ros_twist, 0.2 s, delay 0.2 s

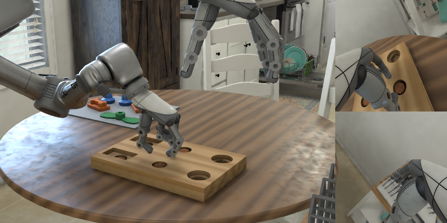R 562 -412 329, -1 0 -100, 87 -50 -1, 104, tips 9 -10 133, 25 112 135, 7 113 135, -11 113 131. L 581 -63 59, 0 0 -100, -73 69 0, 21, tips 15 -24 122, 18 -75 123, 7 -48 70, -11 -45 62. Base. Camera 242 -993 470, 34 89 -30, 93 -36 -1

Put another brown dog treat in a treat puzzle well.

right_twist: {linear: {x: 0.000, y: 0.002, z: 0.001}, angular: {x: 0.00, y: 0.00, z: 0.00}}
right_gripper: {position: 0.104}
right_thumb: {thumb_x: 0.000, thumb_y: 0.000, thumb_z: 0.000}
right_index: {index_x: 0.000, index_y: 0.000, index_z: 0.000}
right_middle: {middle_x: 0.000, middle_y: 0.000, middle_z: 0.000}
right_ring: {ring_x: 0.000, ring_y: 0.000, ring_z: 0.000}
left_twist: {linear: {x: 0.043, y: 0.219, z: 0.058}, angular: {x: 0.00, y: -0.01, z: 0.08}}
left_gripper: {position: 0.035}
left_thumb: {thumb_x: 0.000, thumb_y: 0.000, thumb_z: 0.000}
left_index: {index_x: 0.001, index_y: -0.005, index_z: 0.003}
left_middle: {middle_x: 0.000, middle_y: 0.000, middle_z: 0.007}
left_ring: {ring_x: 0.000, ring_y: -0.002, ring_z: 0.008}
cmd_vel: {linear: {x: 0.000, y: 0.000}, angular: {z: 0.00}}
